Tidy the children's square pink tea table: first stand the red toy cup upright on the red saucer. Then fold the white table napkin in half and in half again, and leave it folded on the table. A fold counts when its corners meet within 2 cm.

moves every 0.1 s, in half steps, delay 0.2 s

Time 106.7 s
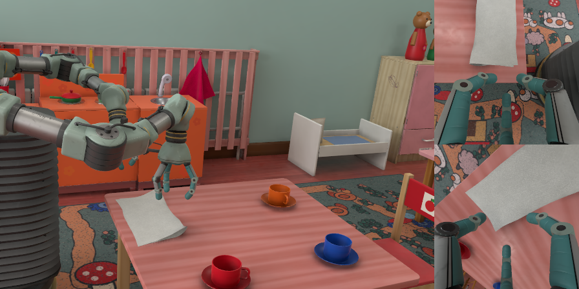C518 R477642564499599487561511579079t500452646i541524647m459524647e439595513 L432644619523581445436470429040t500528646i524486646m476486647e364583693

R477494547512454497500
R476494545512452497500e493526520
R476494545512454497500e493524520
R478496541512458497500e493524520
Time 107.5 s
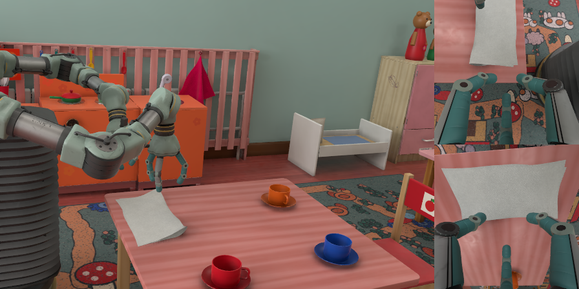C518 R470640578504600501516499599079t500452646i541524647m459524647e437602517 L432644619522581445436470429040t500528646i524486646m476486647e364583693

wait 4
L500502500
hold
hold
hold
R508518504
R520538507500498500500
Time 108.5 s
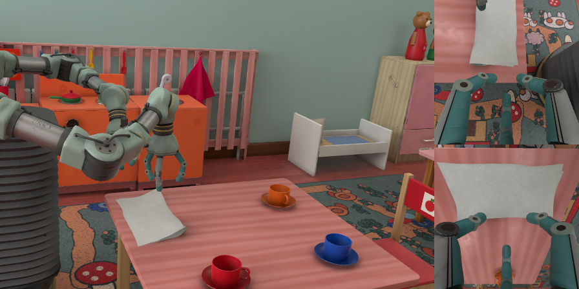C518 R469640579505600502512497599079t500452646i541524647m459524647e436604518 L432645619522581445436470429040t500528646i524486646m476486647e364583693

R535564512500496500500
R543580512500494500500
R543586512500494500500
R537582510500494500500
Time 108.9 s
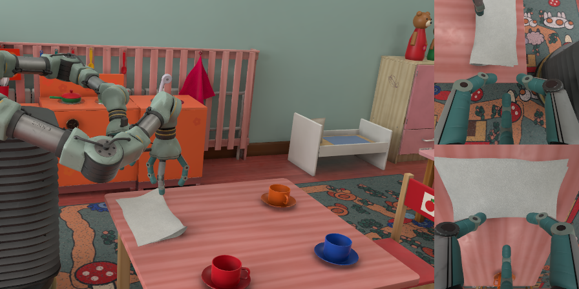C518 R472645580505600502511497599079t500452646i541524647m459524647e435607521 L432645619522581445436470429040t500528646i524486646m476486647e364583693

R526574507
R516564503e484528529
R506558502
R502550500500500498500
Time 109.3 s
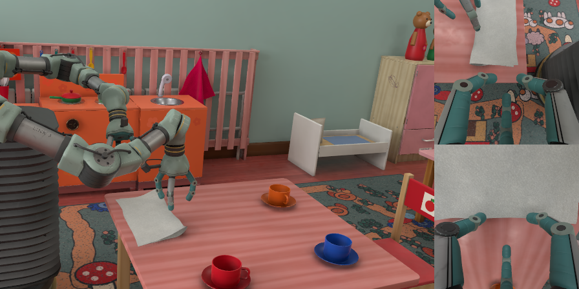C518 R479657582504600502508497600079t500452646i541524647m459524647e432613528 L432645619522581445436470429040t500528646i524486646m476486647e364583693

R500536500
hold
R498514498i500501500 L500502498
hold
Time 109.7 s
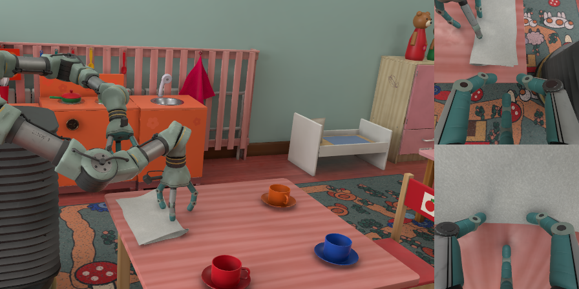C518 R480665583504600503508497600080t500452646i541523646m459524647e430617530 L432644619522581445436470429040t500528646i524486646m476486647e364583693

hold
Rt500501501
hold
Ri498500501m501499500
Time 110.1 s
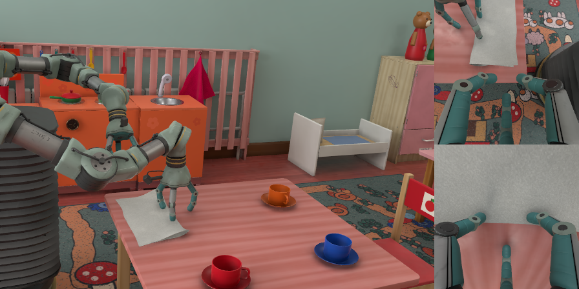C518 R480665583504600502508497600080t500451646i542523646m459524647e430617530 L432644619522581445436470429040t500528646i524486646m476486647e364583692

R496512496t500507500i492496500m508495499
Rt500512498i485492498m515492497
R494512494t500516497i481490496m518490496
R492512496t500516497i483490496m515491496
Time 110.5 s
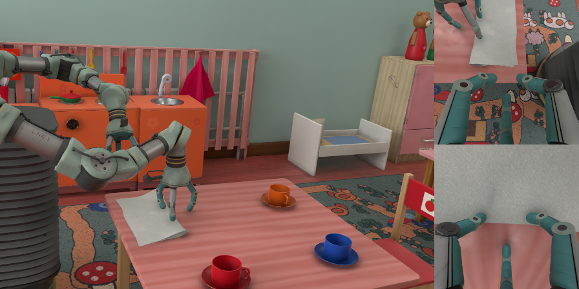C518 R480665583504600502508498600074t500453647i539522646m462521646e430617530 L432645619522581445436470429040t500528646i524486646m476486647e364583692

R492508496t500514498i487492497m512493497
R492508498t500511499i492495499
R492506496t500505501i497498501m503499501
Ri501500502m499501502
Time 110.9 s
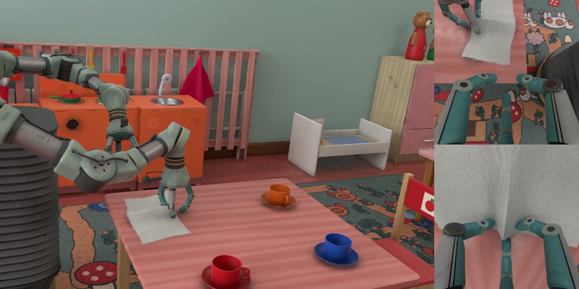C518 R479666582505600502508498600034t500471643i520511642m480511642e430618529 L432645619522581445436470429040t500528646i524486646m476486647e364583692

Rt500499502i503502503m497502503
R494506500
Rt500498502i503502502m497501502
hold
Rt500498502m498501501
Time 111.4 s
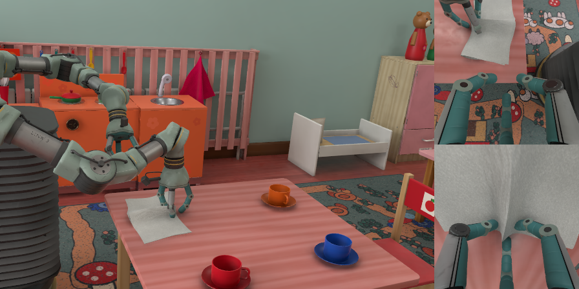C518 R479666582505600502508498600031t500475644i519511644m480512645e429618528 L432645619522581445436470429040t500528646i524486646m476486647e364583692

Rt500499501i501501501m501500500
R490508497t500503500i496497499m506497498
R484510495t500508498i490494496m512493495
R484510493t500510497i488493495m514492494
Rt500508497i490494495m511494495
R492506496t500506499i493496497m507496497
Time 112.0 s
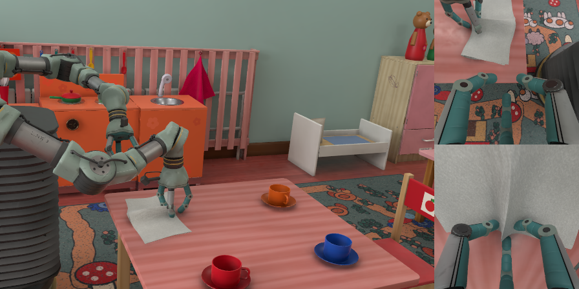C518 R478666581505600502508498600024t500478644i516510644m483510644e429619528 L432645619522581445436470429040t500528646i524486646m476486647e364583692

Ri495497499
R494502496t500504500m505497498
R494504496t500504500i496497499m506496498
R494504496t500504499i496497498
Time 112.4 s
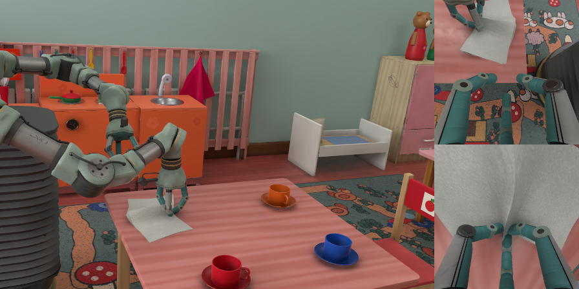C518 R477666581505600502508497600006t500486642i507505640m491506641e429620527 L432645619522581445436470429040t500528646i524486646m476486647e364583692

Rt500505499i495496498m507495497
R492506498i494496497m508495496
Rt500505498
Rt500506498i494496497m508495496
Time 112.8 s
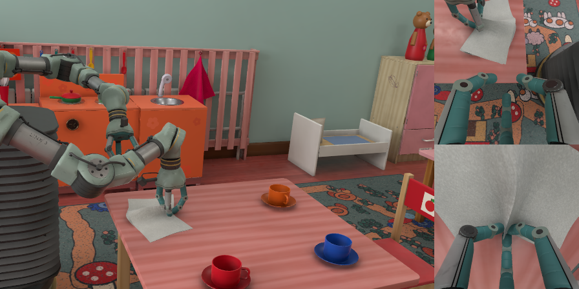C518 R476666581505600502508497600005t500487643i507505641m491505642e429620526 L432645619522581445436470429040t500528646i524486646m476486647e364583692

R494506498m508495496
Ri494495497
Rm509495495
Rt500507497i493495496m509494495
hold
R496492498500502500500
R496466498500504500500
R498436498500508500500i494494496
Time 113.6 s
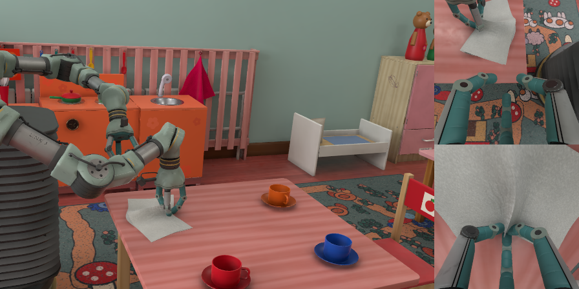C518 R476666581505600502508497600003t500488643i505505642m492505643e429620526 L432645619522581445436470429040t500528646i524486646m476486647e364583692

R500410498500510500500t500507497i494494496m508495495 L498500500
R500400498500512500500
R500396498500512500500t500508497
R494396498500512500500i493494496
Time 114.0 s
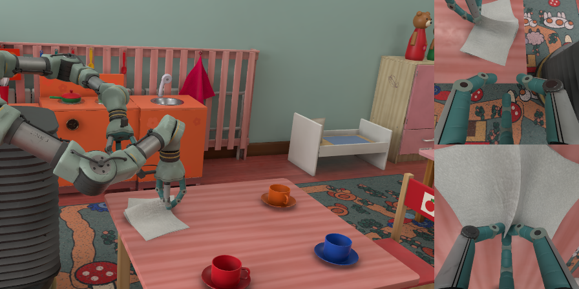C518 R475658581505600502511497599001t500488644i505505642m494503642e431616524 L432645619522581445436470429040t500528646i524486646m476486647e364583692

R488396495500514500500
R479408489500518502500t500509496i492494495m508495495e527424479
R471424482498526502500e523428475
R463446478496536504500m509495496e516438469
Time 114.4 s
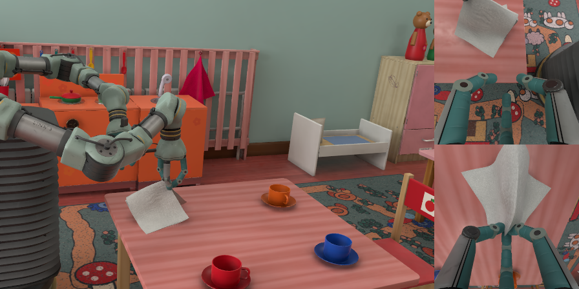C518 R475642580505600502518497598001t500488644i505505643m494503642e436604522 L432645619522581445436470429040t500528646i524486646m476486647e364583692

R457462474494542504500i492493494m509495495
R450474473494546504500
R446482469494546504500t500510495
R442486467494546504500
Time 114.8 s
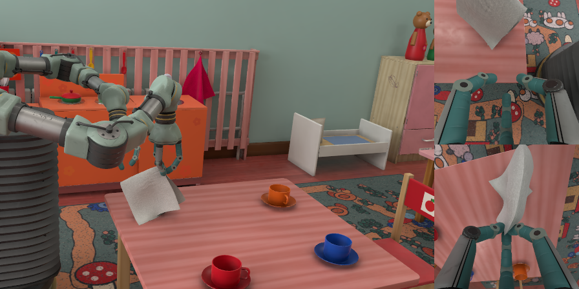C518 R470631577504600499534499594001t500488645i505505643m494503643e439594516 L432645619522581445436470429040t500528646i524486646m476486647e364583693

R440490465494546506500m509495495
R440490463494546506500
R440492463494548506500e498466460
R440492463494548504500i491493494e498464466
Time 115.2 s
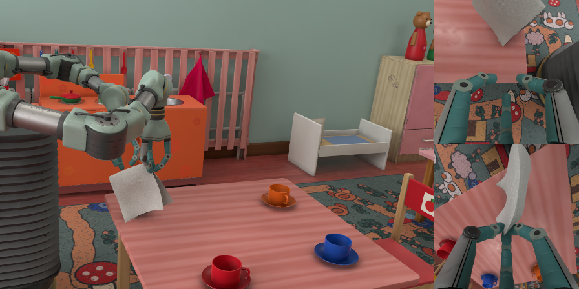C518 R461628572502600496557503582001t500488645i505505643m494503643e440587509 L432644619522581445436470429040t500528646i524486646m476486647e364583693

R438492465494546504500
R438492465494546504500
R438490465494546504500
R440492465494548504500
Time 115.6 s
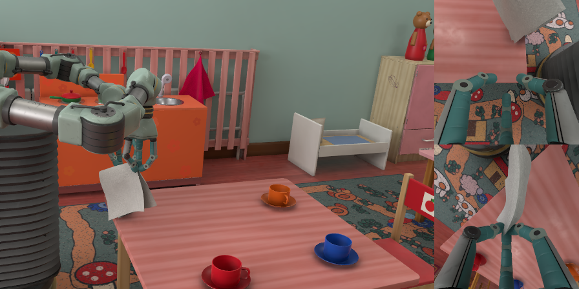C518 R452627566498600493576507565001t500488645i505505643m494503643e440581503 L432645619522581445436470429040t500528646i524486646m476486647e364583692

R440494465494548504500
R440498463494546506500e492474466
R438502463494546506500e490482466
R430514460492544508500
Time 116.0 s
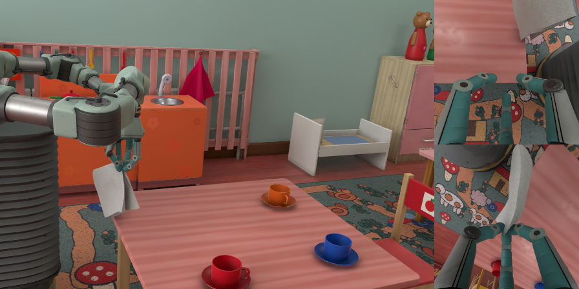C518 R442625561494599491590510543001t500488645i505505643m494503643e439575497 L432644619522581445436470429040t500528646i524486646m476486647e364583692

R421526454489544511500
R419534452487540513500
R426536456487534513500
R444530467491526511500
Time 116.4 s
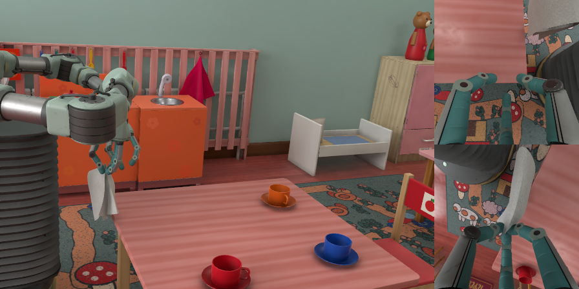C518 R431626554487599489597515519001t500488645i505505643m494503643e437573491 L432644619522581445436470429040t500528646i524486646m476486647e364583692

R465520480
hold
hold
R498502500
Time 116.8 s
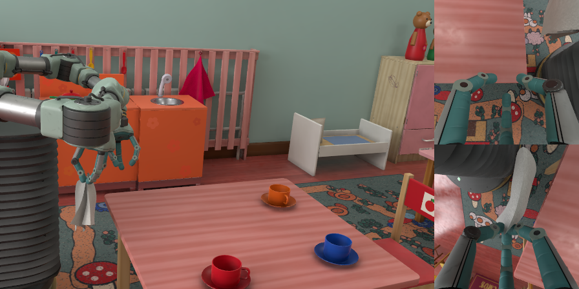C518 R421631548479597486598521501001t500488645i505505643m494503643e435574487 L432645619522581445436470429040t500528646i524486646m476486647e364583692

hold
hold
hold
R500502500
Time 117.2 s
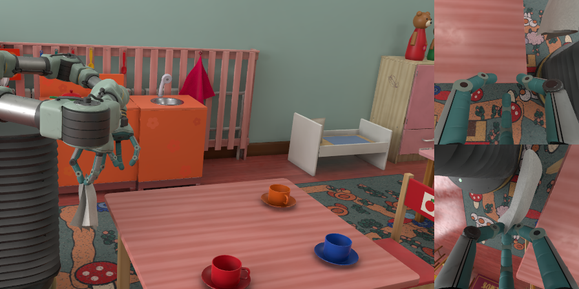C518 R420632548479597486598522501001t500488645i505505643m494503643e435574486 L432645619522581445436470429040t500528646i524486646m476486647e364583692

hold
hold
hold
hold
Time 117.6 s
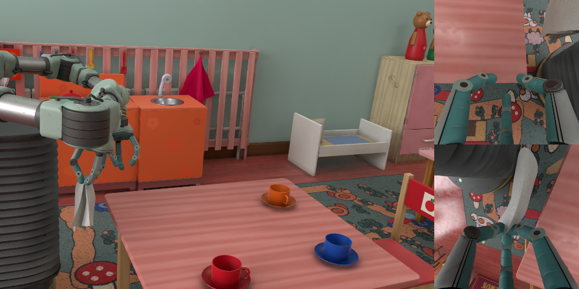C518 R421632548479597486598522501001t500488645i505505643m494503643e435574486 L432645619522581445436470429040t500528646i524486646m476486647e364583692

hold
hold
hold
hold
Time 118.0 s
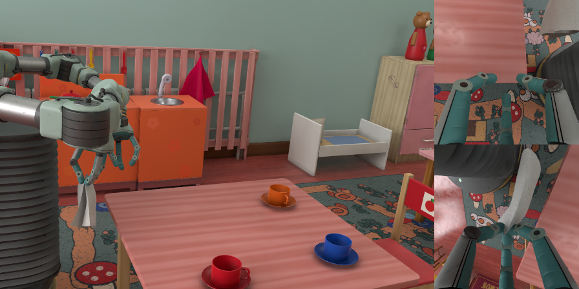C518 R421632548479597486598522501001t500488645i505505643m494503643e435574486 L432645619522581445436470429040t500528646i524486646m476486647e364583692

hold
hold
hold
hold
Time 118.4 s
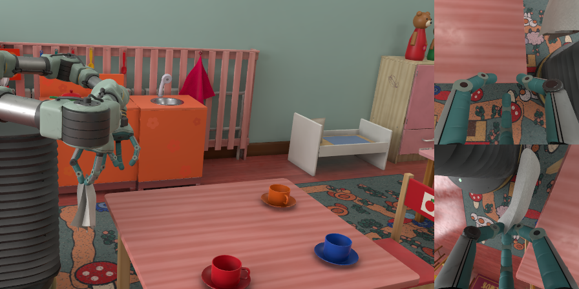C518 R421632548479597486598522501001t500488645i505505643m494503643e435574486 L432645619522581445436470429040t500528646i524486646m476486647e364583692

hold
hold
hold
hold
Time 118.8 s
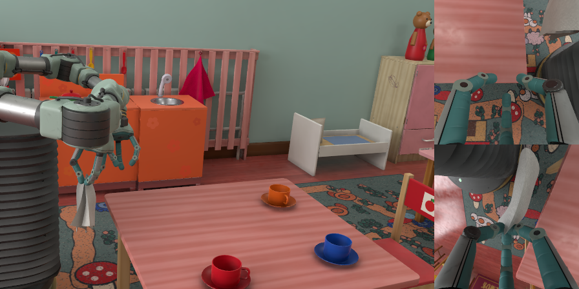C518 R421632548479597486598522501001t500488645i505505643m494503643e435574486 L432645619522581445436470429040t500528646i524486646m476486647e364583692

hold
hold
R502530502
R504558504e500542504
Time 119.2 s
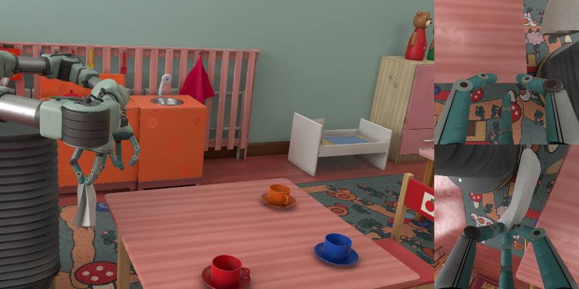C518 R421632548479597486598522501001t500488645i505505643m494503643e435574486 L432645619522581445436470429040t500528646i524486646m476486647e364583692

R510590505e499568510
R516604507e497576514
R535600514e497574520
R551586521500500498500
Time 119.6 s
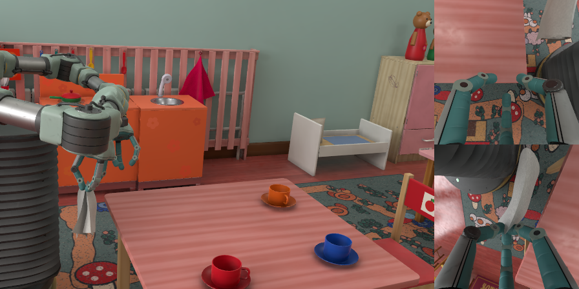C518 R421638549478597486598522501001t500488645i505505643m494503643e435580487 L432644619522581445436470429040t500528646i524486646m476486647e364583692

R570564530
R582546534
R590532537
R592526539
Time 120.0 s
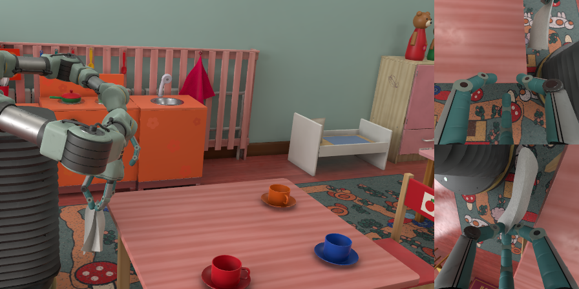C518 R429653551478597486598522500001t500488645i505505643m494503643e435591490 L432645619522581446436470429040t500528646i524486646m476486647e364583692

R590522537
R586518535
R584514536e509512562
R582512536502500496500
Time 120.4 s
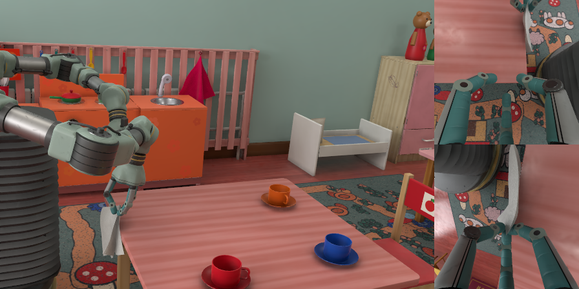C518 R443658558478597485598522500001t500488645i505505643m494503643e437593499 L432645619522581446436470429040t500528646i524486646m476486647e364583692

R582512536502500494500
R582512536504500492500m509494494
R582510536503500488500
R582510534505500486500
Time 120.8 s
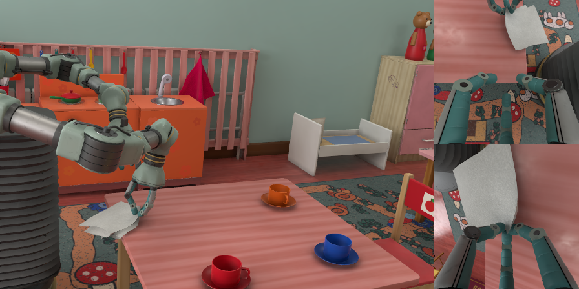C518 R457660563479597486598521501001t500489645i506505643m495503643e438596509 L432645619522581446436470429040t500528646i524486646m476486647e364583692

R582510534507500482500
R582510534507500482500
R582510534507500482500
R582510534507500484500
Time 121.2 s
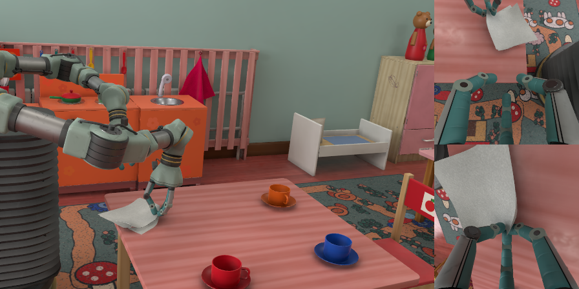C518 R470661569485598488599515501001t500489645i506505643m495503643e439597518 L432645619522581445436470429040t500528646i524486646m476486647e364583692

R580510534505500486500
R574510532503500490500
R553506523t500505497i495495496m504497497
Rt500496500i505501500m494503501
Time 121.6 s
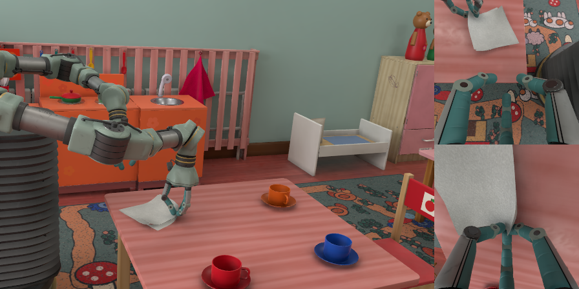C518 R484663575494599492600506501001t500489645i506505644m495504643e438597529 L432645619522581445436470429040t500528646i524486646m476486647e364583693

R510500503t500489502i513506503m487507504
R500498500t500488502i514507503m487508504
hold
R498496498i505503501
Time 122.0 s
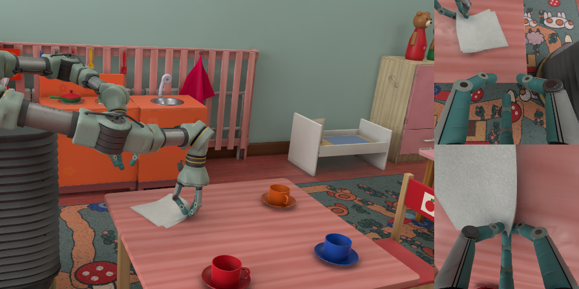C518 R491663578496600493600504501009t500485645i510506644m490506644e437595541 L432645619522581445436470429040t500528646i524486646m476486647e364583693

hold
hold
R496500498
hold
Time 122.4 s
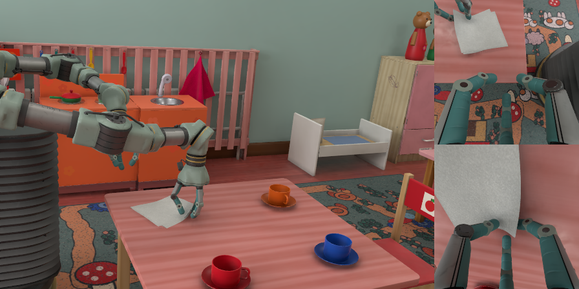C518 R491663578496600493600504501030t500477646i520512647m481511647e437595541 L432645619522581445436470429040t500528646i524486646m476486647e364583693

hold
hold
R505498480t500496500i504502500m495503500
R512494461
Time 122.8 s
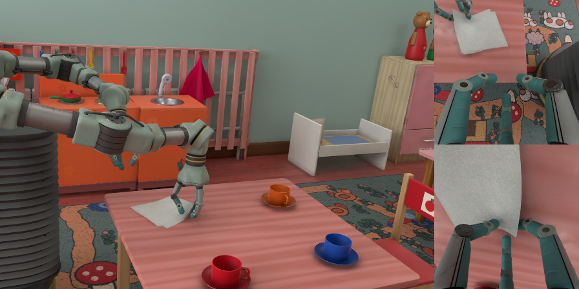C518 R491663578496600493600504501030t500476646i520512647m481511647e437595540 L432645619522581445436470429040t500528646i524486646m476486647e364583693

R519486443t500488500i510506500m489506500
R517474437t500482500i516509500m484509500
R503446444t500481500i517510500m483510500
R484420457502500498500
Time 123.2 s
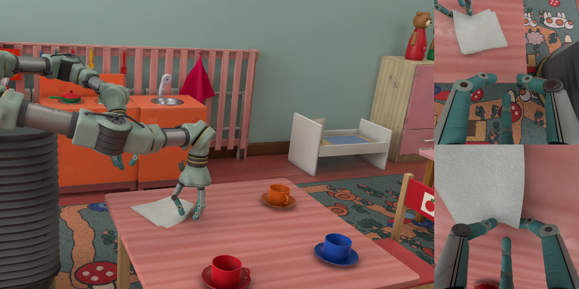C518 R493662573496600493600504501041t500471647i524514647m475514647e438595537 L432645619522581445436470429040t500528646i524486646m476486647e364583693

R455406474504500498500
R429408486506500498500
R402428495506500498500
R386446504508500498500
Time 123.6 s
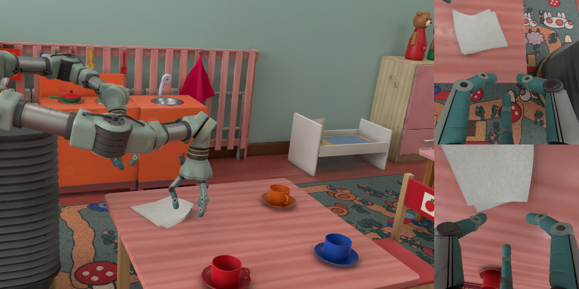C518 R492652566497600494600503501078t500453647i540524647m459523647e440591523 L432645619522581445436470429040t500528646i524486646m476486647e364583693

R388464506508500498500
R404476507508500498500
R436486505506500500500
R464494504
